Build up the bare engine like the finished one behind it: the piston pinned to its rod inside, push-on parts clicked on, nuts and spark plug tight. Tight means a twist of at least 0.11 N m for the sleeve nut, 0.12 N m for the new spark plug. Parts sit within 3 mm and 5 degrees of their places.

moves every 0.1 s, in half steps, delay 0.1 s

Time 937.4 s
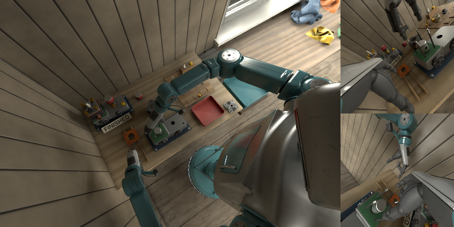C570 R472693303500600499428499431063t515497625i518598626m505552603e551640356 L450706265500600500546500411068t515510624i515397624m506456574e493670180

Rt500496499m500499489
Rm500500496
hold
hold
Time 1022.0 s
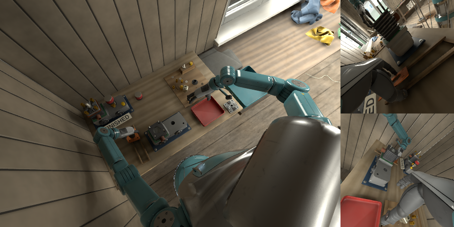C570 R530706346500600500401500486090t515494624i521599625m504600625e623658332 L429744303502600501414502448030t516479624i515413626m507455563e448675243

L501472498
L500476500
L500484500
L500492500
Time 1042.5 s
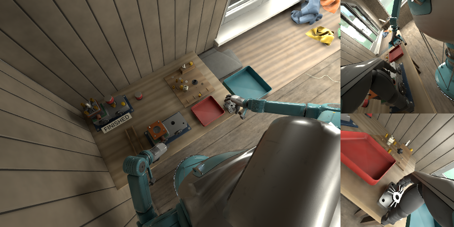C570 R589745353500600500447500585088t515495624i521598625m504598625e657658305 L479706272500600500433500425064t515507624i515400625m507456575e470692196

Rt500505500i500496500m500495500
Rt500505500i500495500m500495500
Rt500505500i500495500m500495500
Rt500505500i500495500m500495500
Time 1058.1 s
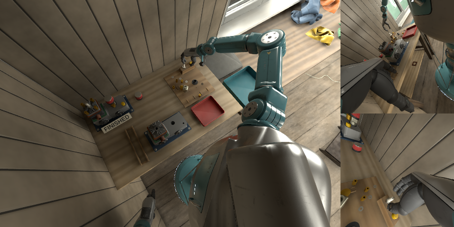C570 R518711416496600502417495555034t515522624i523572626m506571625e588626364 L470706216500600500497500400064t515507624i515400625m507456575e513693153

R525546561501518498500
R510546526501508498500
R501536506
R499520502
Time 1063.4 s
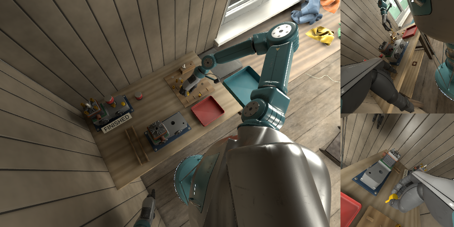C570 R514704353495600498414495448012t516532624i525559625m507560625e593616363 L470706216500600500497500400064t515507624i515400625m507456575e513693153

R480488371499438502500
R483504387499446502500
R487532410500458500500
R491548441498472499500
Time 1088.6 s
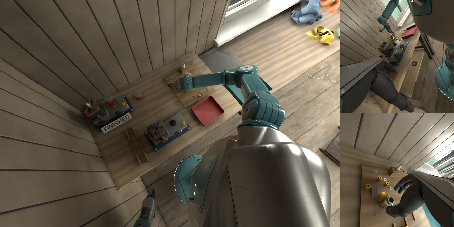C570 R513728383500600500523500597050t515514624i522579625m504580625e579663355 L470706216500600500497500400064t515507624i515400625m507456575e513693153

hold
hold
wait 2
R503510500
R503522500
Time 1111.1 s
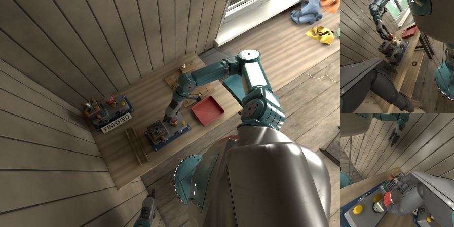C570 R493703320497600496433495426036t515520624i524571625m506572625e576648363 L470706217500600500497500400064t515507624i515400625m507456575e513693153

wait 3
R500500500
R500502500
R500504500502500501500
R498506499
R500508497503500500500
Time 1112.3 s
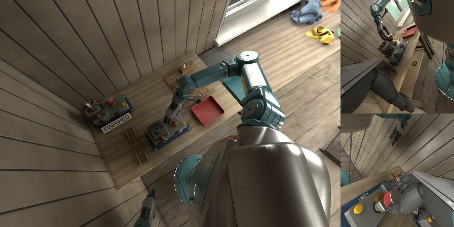C570 R493706319496600498433496426036t515520624i524571625m506572625e576649362 L470706216500600500497500400064t515507624i515400625m507456575e513693153

R500512500
R500512500
R500510500
R500508500
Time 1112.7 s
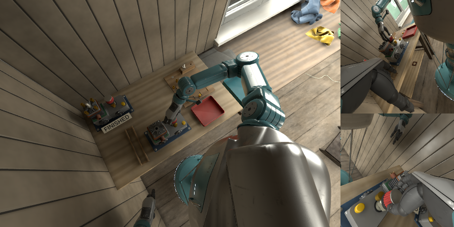C570 R493708319496600499433496426036t515520624i524571625m506572625e576650362 L470706216500600500497500400064t515507624i515400625m507456575e513693153

R500508500
R500508500
R500506500
R500500500
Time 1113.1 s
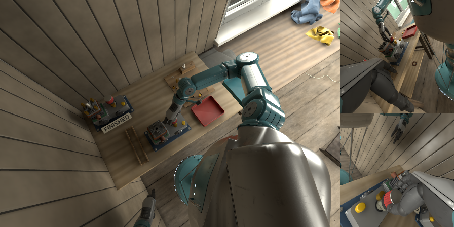C570 R493710319496600499433496426036t515520624i524571625m506572625e576651362 L471706216500600500497500400064t515507624i515400625m507456575e513693153

hold
hold
hold
hold
hold
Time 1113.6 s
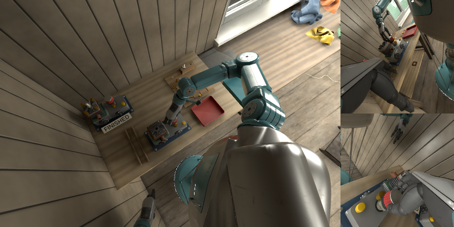C570 R493710319496600499433496426036t515520624i524571625m506572625e576651362 L470706216500600500497500400064t515507624i515400625m507456575e513693153

hold
R497502500
R497504500
R499506502
R499508502
R499512502
R499516502
R499518502
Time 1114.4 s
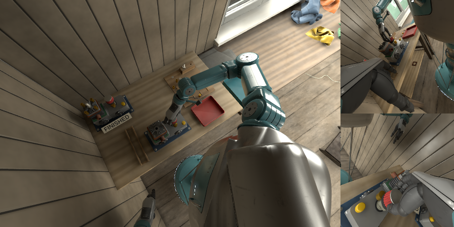C570 R493710319496600499433496426036t516519624i524571625m506571625e576651362 L471706216500600500497500400064t515507624i515400625m507456575e513693153

R499520502
R499522502
R499524502
hold
R500524503
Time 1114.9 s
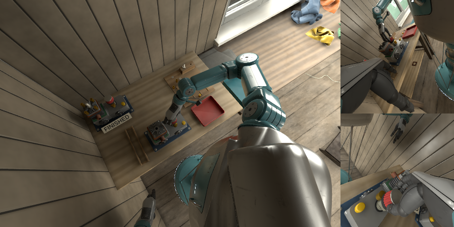C570 R493710319495600499433496426037t516518624i524570625m506570624e575652362 L471706216500600500497500400064t515507624i515400625m507456575e513693153

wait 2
R498514503
R498508503
R498504503
R498502503
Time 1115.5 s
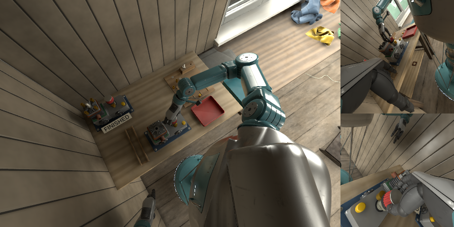C570 R493710319496600499433497426037t516519624i524570625m506570624e575652362 L471706216500600500497500400064t515507624i515400625m507456575e513693153

R498502503
hold
R499502502500500500500
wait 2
Rt501514498i499494499m500494499
Rt500499500i500499500m500499500
Ri500501500m500501500
Rt500499500i500502500m500502500
R499502502t500499500i500502500m500502500
Rt500498500i500503500m500503500
Rt499492500i500510500m500509500
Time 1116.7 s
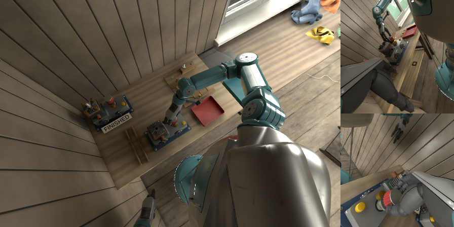C570 R493710319496600499433497426042t516516624i525573625m506573625e575651362 L470706216500600500497500400064t515507624i515400625m507456575e513693153

Rt499492500i499511500m500510500
Rt499495500i499508500
hold
hold
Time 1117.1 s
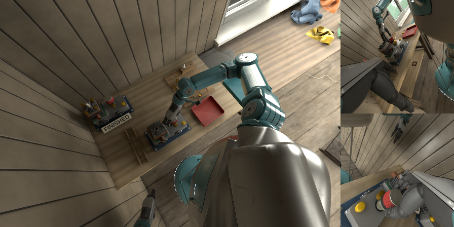C570 R492710319496600499433497426060t515509624i524584625m506583625e575652362 L470706216500600500497500400064t515507624i515400625m507456575e513693153

Rm500501500
R500494500
R500480500
R500462500
R500444500
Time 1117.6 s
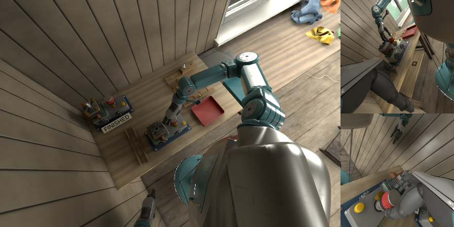C570 R492707319496600499433496426060t515509624i524584625m506584625e575651362 L470706216500600500497500400064t515507624i515400625m507456575e513693153

R500442500
R500452500
R500470500
R500484500
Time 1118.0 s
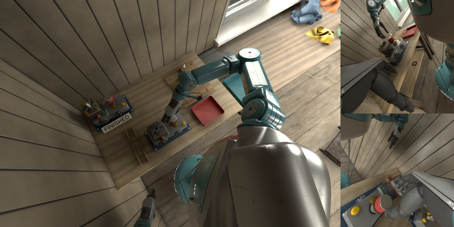C570 R492697319496600499433497426060t515509624i524584625m506584625e575646364 L470706216500600500497500400064t515507624i515400625m507456575e513693153

R500492500
hold
hold
hold
B498497500
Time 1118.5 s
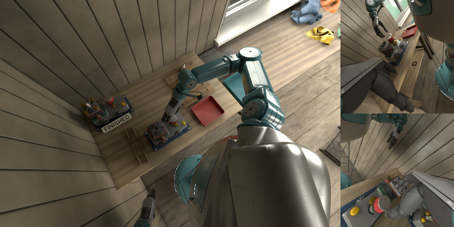C570 R492695319496600499433497426060t515509624i524584625m506584625e575645364 L470706216500600500497500400064t515507624i515400625m507456575e513693153

B490487499
B481475498
B473464498
B470460498
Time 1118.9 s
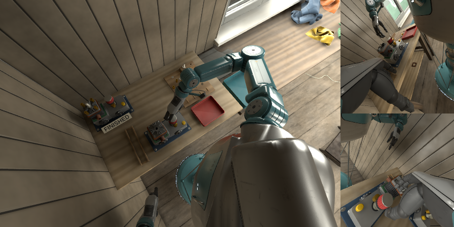C570 R498695323497600499433497426060t515509624i524584625m506584625e582646367 L475706220501600500496500400064t515507624i515400625m507456575e518693156

B471462498
B477469498
B486480498
hold
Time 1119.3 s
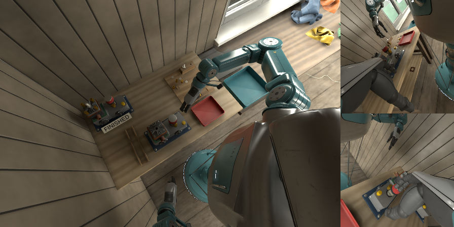C570 R517695334496600499432496426060t515509624i524584625m506584625e600645378 L494706231500600500496500400064t515507624i515400625m507456575e535693167

hold
hold
hold
hold
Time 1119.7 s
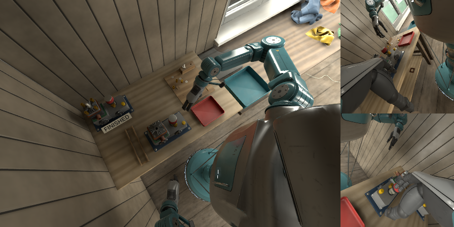C570 R518695335496600499432497426060t515509624i524584625m506584625e602645379 L495706232500600500496500400064t515507624i515400625m507456575e537693168

hold
hold
hold
hold
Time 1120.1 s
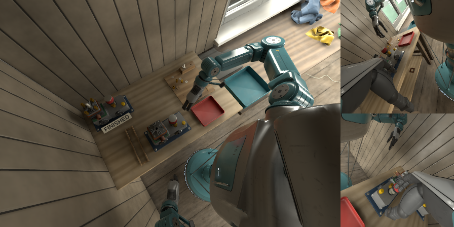C570 R518695335496600499432497426060t515509624i524584625m506584625e602645379 L495706232500600500496500400064t515507624i515400625m507456575e537693168

Ri500501500
Rt500497500i499505501m499492498
Rt500490501i496512501m499478487
Rt500483500i494517500m499462466
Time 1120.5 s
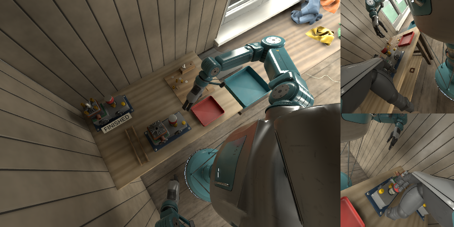C570 R518695335496600499432496427060t515508624i524586625m506583625e602645379 L495706233500600500496500400064t515507624i515400625m507456575e537693168

Rt500483499i493516498m500469459
Rt501489498m501483468
hold
Rm501498493
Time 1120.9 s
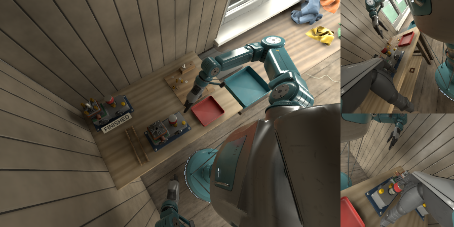C570 R518695335496600499432496427069t515490624i516604624m506544583e602645379 L495706233500600500496500400064t515507624i515400625m507456575e537693168

Rm500500495
hold
hold
hold
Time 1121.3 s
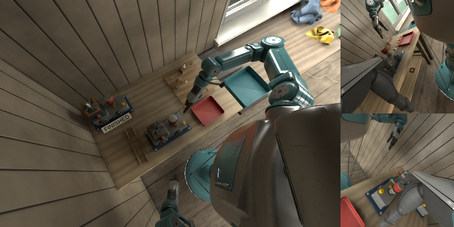C570 R518695335496600499432497427071t515488623i516606624m506543575e602645379 L495706233500600500496500400064t515507624i515400625m507456575e537693168

hold
R497504510500510500500t500505501i500489502
R491510524500522500500t500510501i500483500
R484520546500540500500t499512501i499484497
R477528564500556500500t500511499i500488490
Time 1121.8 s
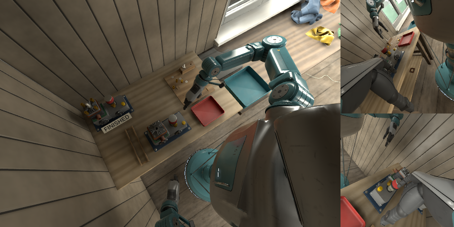C570 R517697339496600499425497434057t516495624i516592625m506543575e603645379 L495706233500600500496500400064t515507624i515400625m507456575e537693168

R474534574498566499500t500510494i501489484
R473534576498568499500t500512487i501490487
R473534578500570500500t500511484i501490492
R470534579502572501500t501510488i501490498
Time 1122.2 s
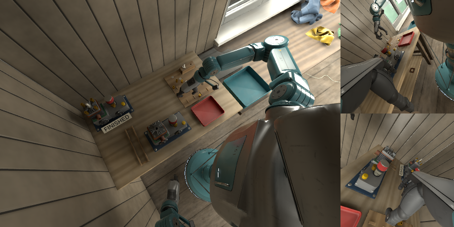C570 R512703354497600500403497475034t516511616i516577609m506543575e605645378 L495706233500600500496500400064t515507624i515400625m507456575e537693168

R470536579500572500500t501512493i500495499
R470536579501570498500t501510497i500495500
R472534580501570498500t500504499i500497500
R472534580500572500500
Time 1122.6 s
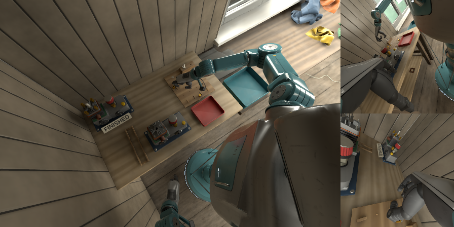C570 R506711371498600501403498526017t517523606i517569608m506543575e603653376 L495706233500600500496500400064t515507624i515400625m507456575e537693168

R472536580500572500500t500499500
R470536579502572501500t500503500i500499500
R470536579503572500500t501504500
R470534579501572498500t500500499i500498500
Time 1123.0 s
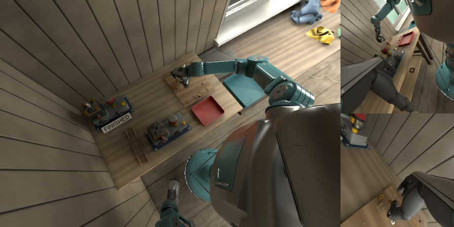C570 R500718387498600501429498570015t517525606i517567608m506543575e594665370 L495706233500600500496500400064t515507624i515400625m507456575e537693168

R470534579500570500500t501504499i501494498m500500498
R472536577500570500500t500501500i500499500m500501500
R474544571500564500500t501505499i501496498m500500498
R476552562501558498500t500500501i499503501m500500501
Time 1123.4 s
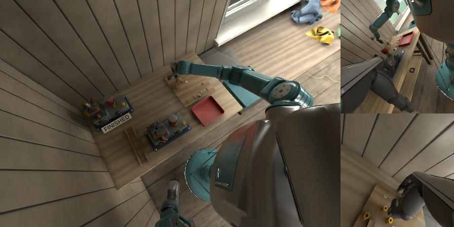C570 R495726404499600501472499596011t517527606i518564607m506543574e576672363 L495706233500600500496500400064t515507624i515400625m507456575e537693168

R484554539501538498500
R490546515501518498500
R498532503t500499500i500501500
R500518500502500501500
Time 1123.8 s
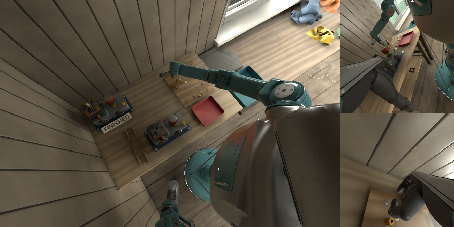C570 R492736411501600501495499600012t517528607i517566608m506543574e559671356 L495706233500600500496500400064t515507624i515400625m507456575e537693168

R500508500
hold
hold
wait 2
R500518500
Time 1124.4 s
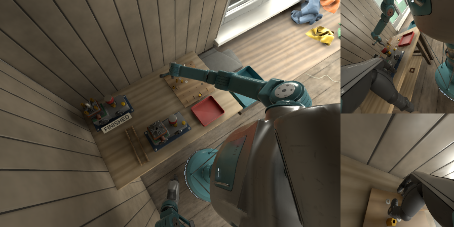C570 R492738411500600501495499600012t517527606i517566608m506543574e558671356 L495706233500600500496500400064t515507624i515400625m507456575e537693168

R501536498
R501544498
R498542499
R500532500
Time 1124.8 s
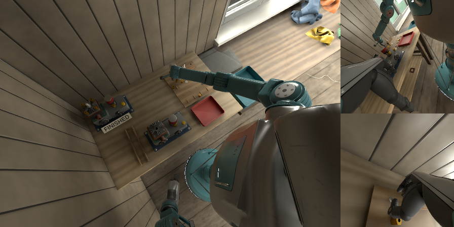C570 R492744411500600501495499600012t517527606i517566608m506543574e555671353 L495706233500600500496500400064t515507624i515400625m507456575e537693168

R500518500
hold
R500502500
hold
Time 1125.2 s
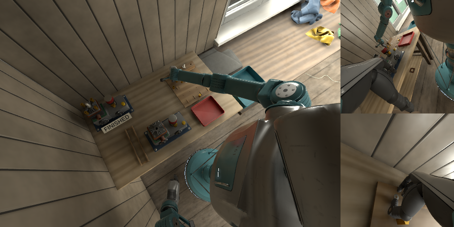C570 R492748411500600501495499600012t517527606i517566608m506543574e551670351 L495706233500600500496500400064t515507624i515400625m507456575e537693168

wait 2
R500502500
R500504500
R500504500
hold
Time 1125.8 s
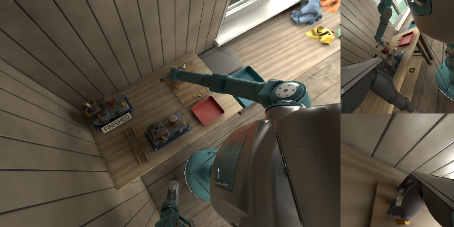C570 R492748411500600501495499600012t517527606i518566607m506543574e550670351 L495706232500600500496500400064t515507624i515400625m507456575e537693168

hold
Rt500505500i500496500
hold
Ri500496500
Ri500496501
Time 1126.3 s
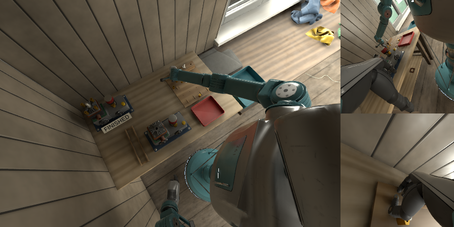C570 R492748411500600501495499600008t517530606i518564607m506543574e550669351 L495706232500600500496500400064t515507624i515400625m507456575e537693168

Ri500496501
R501504498t500502501i500496501
Rt500503500i500495500
Rt500503500i500495500
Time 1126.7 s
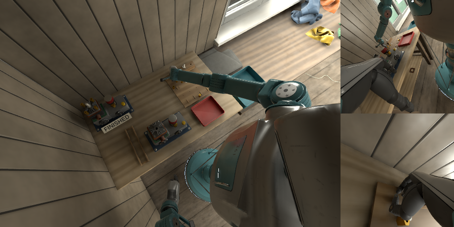C570 R492748411500600502495498600004t517533606i518560608m506543574e550669351 L495706233500600500496500400064t515507624i515400625m507456575e537693168

Rt500499499i500499499
R501504498t501502498i501497498m500500498
Rm500500497
Rt501503499m500500497
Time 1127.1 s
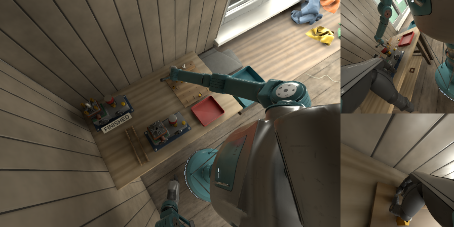C570 R492748411500600502495498600003t517533606i518559607m506543574e550670351 L495706233500600500496500400064t515507624i515400625m507456575e537693168

Rm500500497
Ri500496499m500500497
hold
Rm500500497
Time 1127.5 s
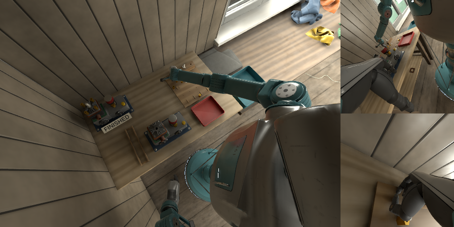C570 R492748411500600502495498600003t518533606i518559608m506543569e550670351 L495706232500600500496500400064t515507624i515400625m507456575e537693168

R501498498
R501490498m500500497
R500480500
R500474500
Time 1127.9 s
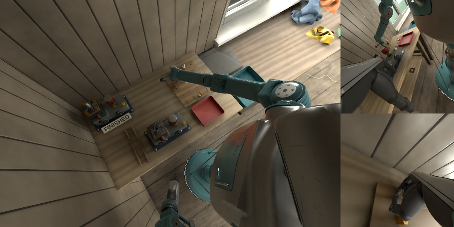C570 R492747411500600501495499600003t518533607i518559608m506543567e552670352 L495706233500600500496500400064t515507624i515400625m507456575e537693168

R500480500m500501499
R502488501
hold
hold
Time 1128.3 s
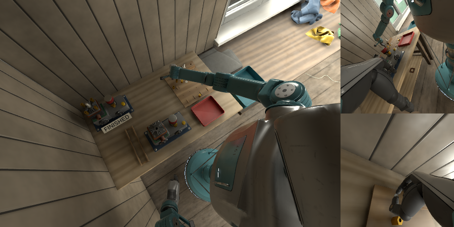C570 R492743411500600501495499600003t518533607i518559608m506544565e555671353 L495706233500600500496500400064t515507624i515400625m507456575e537693168

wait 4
R497492485500496500500
R492482465500490500500
R489470440500480500500
R485460416500474500500
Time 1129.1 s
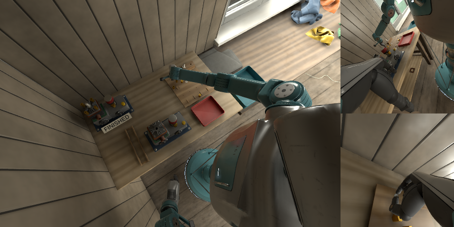C570 R491742408500600501491499600003t518533607i518559608m506544565e558673354 L495706233500600500496500400064t515507624i515400625m507456575e537693168

R482454401498470499500
R480452400498468499500
R480452400498466499500e525506504
R480452400498466499500
